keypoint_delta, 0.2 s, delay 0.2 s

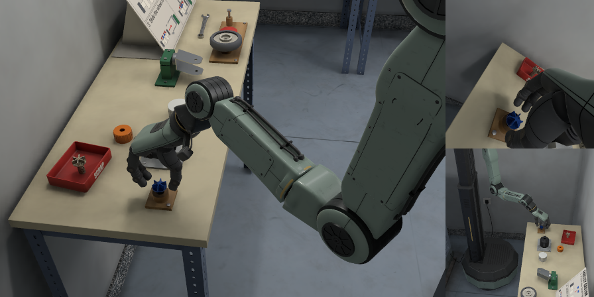R -162 756 764, 0 100 0, -94 0 34, 47, tips 20 23 149, 31 88 150, 8 89 150, -13 49 80. Camera 1657, -2 66 75, 100 3 0

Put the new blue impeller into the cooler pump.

R500503500465500515534500486t500516500i500482500m500482500r500500500
